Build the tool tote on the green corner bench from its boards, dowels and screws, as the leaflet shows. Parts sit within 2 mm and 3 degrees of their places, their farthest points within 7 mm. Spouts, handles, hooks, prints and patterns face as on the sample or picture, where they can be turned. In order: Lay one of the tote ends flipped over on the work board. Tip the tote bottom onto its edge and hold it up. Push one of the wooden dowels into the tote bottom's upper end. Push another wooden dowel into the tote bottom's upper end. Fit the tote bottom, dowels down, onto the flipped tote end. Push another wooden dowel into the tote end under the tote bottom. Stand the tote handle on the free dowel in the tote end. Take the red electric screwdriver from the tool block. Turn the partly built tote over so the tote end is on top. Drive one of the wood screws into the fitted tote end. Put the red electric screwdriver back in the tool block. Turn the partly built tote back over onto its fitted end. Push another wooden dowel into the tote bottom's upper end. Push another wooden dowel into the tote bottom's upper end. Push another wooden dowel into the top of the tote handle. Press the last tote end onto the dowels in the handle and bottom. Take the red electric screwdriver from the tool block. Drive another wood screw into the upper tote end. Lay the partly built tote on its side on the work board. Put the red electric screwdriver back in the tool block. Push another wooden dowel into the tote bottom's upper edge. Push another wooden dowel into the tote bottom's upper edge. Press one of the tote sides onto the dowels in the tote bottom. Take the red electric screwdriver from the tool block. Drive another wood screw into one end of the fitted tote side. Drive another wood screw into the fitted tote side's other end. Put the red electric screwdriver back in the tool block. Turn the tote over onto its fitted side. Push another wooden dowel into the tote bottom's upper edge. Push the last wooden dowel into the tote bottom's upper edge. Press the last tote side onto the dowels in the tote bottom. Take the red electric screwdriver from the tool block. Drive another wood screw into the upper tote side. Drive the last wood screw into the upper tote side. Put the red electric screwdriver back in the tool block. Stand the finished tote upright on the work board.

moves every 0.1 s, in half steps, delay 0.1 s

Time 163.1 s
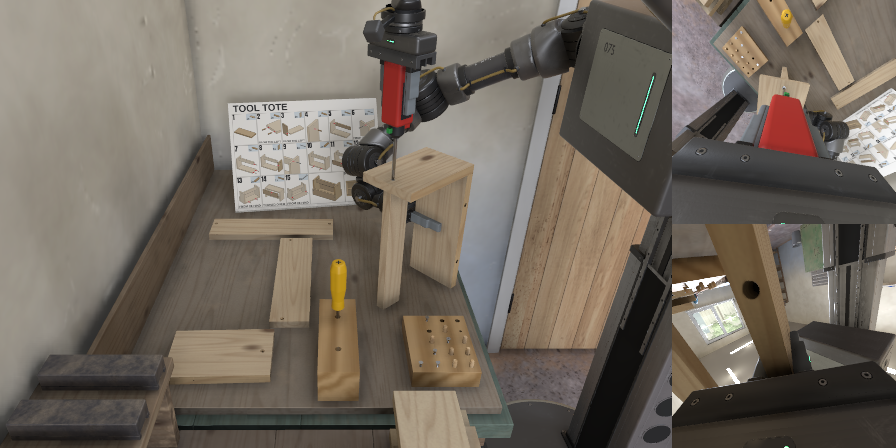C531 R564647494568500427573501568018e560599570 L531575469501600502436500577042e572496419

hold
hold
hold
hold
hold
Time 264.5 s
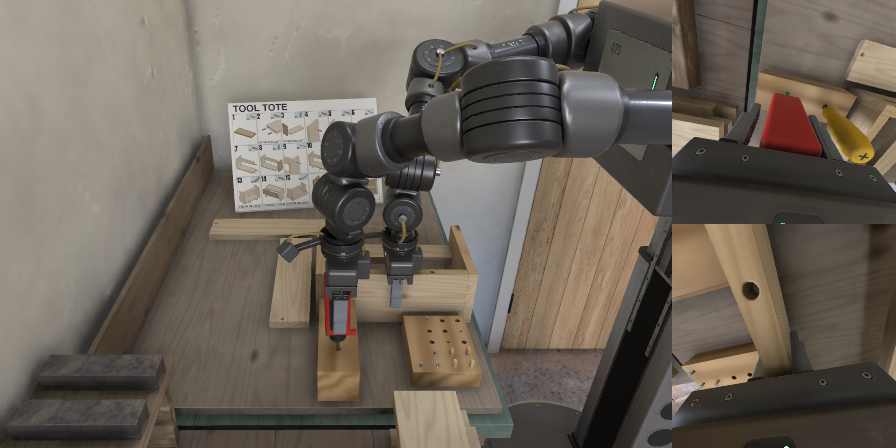C531 R535671458500600500500500600023e553569507 L507647418498600500498500600064e551547385

hold
hold
hold
hold
R500478500 L500480500
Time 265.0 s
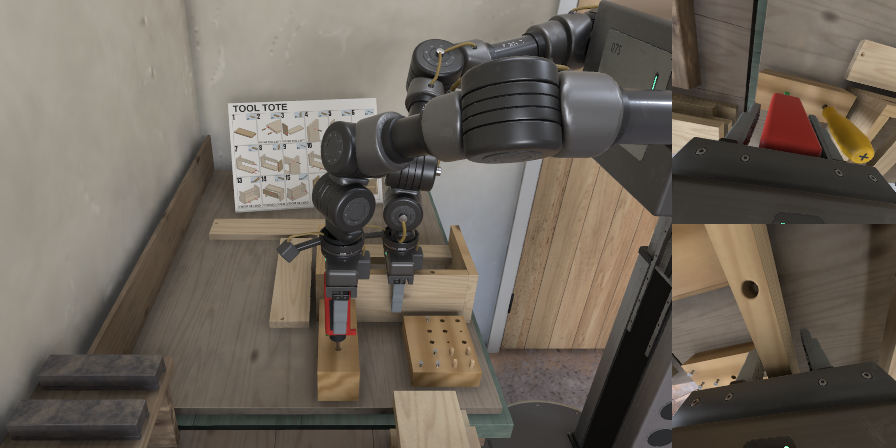C531 R535671458500600500500500600046e553569508 L507647418498600500498500600064e551548385

R500456500 L500456500
R500428500 L500428500
R502414502 L502414502
R497410507500494500500 L505404503
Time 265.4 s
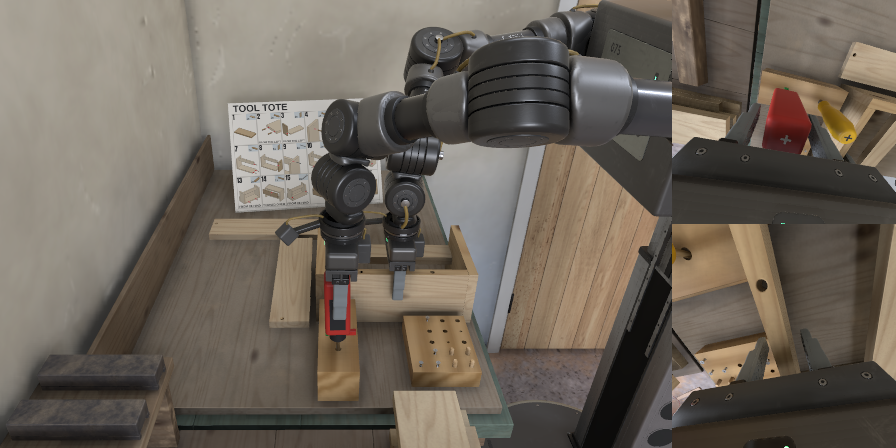C531 R535661458500600500500500600046e552564509 L506637418498600500498500600064e552542384

R491422514498486500500 L515412505500502500500
R474446530494466501500 L546444514498504498500e518450482
R459466546490448502500 L579484523498506498500e515470476
R450478560488434503500e490462576 L595518530500508498500
